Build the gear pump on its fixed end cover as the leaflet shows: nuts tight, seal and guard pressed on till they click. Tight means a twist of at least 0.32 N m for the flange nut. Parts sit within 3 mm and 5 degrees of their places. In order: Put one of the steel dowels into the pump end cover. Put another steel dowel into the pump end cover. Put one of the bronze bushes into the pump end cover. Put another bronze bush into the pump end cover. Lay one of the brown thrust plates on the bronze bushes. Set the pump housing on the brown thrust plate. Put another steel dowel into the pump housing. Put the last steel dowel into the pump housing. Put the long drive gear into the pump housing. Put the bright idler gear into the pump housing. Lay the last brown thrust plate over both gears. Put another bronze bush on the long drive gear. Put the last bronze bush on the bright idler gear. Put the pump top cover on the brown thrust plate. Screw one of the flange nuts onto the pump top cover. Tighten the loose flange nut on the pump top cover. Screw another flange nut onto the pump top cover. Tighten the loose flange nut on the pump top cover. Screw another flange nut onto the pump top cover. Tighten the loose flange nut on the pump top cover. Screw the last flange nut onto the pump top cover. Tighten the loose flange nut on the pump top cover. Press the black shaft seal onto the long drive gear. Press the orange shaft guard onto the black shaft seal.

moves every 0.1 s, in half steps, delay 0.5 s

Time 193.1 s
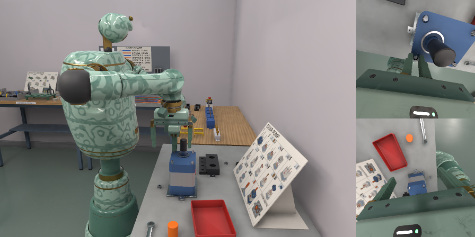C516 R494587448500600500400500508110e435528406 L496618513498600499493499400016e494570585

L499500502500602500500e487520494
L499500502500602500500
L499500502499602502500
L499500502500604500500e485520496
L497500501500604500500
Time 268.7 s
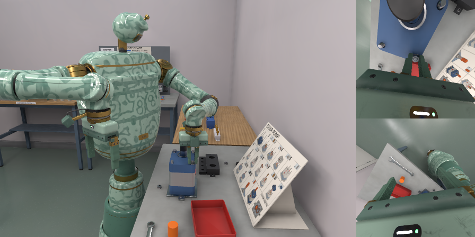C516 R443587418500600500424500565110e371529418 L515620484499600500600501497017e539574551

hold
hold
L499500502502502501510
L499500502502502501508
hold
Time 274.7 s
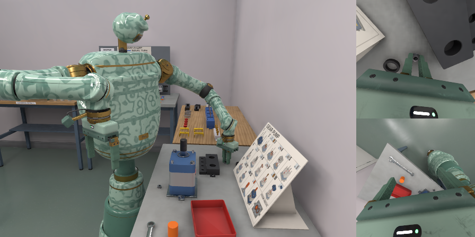C516 R443587418500600500424500565110e371529418 L565653556500600500435500576016e542566617

L436452442501422503500
L435454439500422500500
L435454439500422500500
L436454442499422502500
L436454442499422502500
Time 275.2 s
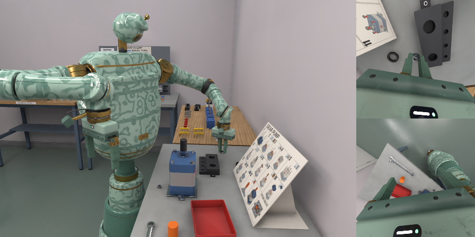C516 R443587418500600500424500565110e371529418 L554634547501600500408501539016e545562615

L436454442499420502500
L436454442499420502500
L436456442499422502500
L439462443500424500500
L450482455499436502500
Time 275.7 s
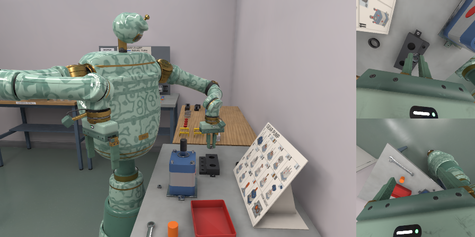C516 R443587418500600500424500565110e371529418 L537621531500600500406500466016e550563599

L461504468499454502500
L479518482499474502500
L493520495
L499514502
hold
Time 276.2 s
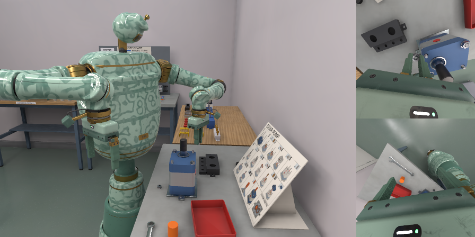C516 R443587418500600500424500565110e371529418 L520610515500600500452500412016e553557577

hold
hold
hold
hold
hold
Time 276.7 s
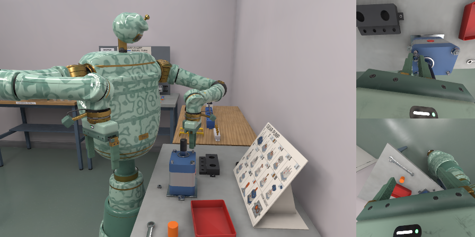C516 R443587418500600500424500565110e371529418 L516614512498600499467499406016e553559574

L500504500
L503508499
L503510499
L503510499
L500510500
L499510502
L500508500
L498504499
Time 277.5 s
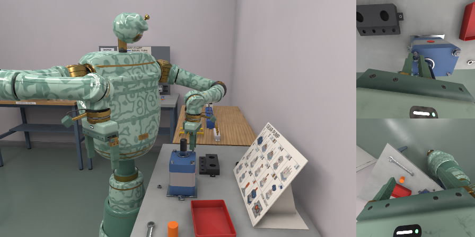C516 R443587418500600500424500565110e371529418 L516616511498600499467499406016e552560575

hold
hold
hold
L500502500500544500500
L500502500498588499500e492518503
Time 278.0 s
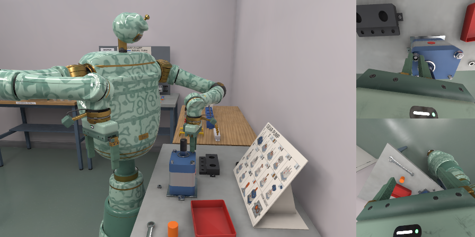C516 R443587418500600500424500565110e371529418 L517618512499600500467499406016e552562575

L500502500498604499500
L500500500500606500500
L500500500500606500500e493520501
L500500500498606499500
L500500500498606499500
L500500500500606500500e491518501
L500500500500604500500
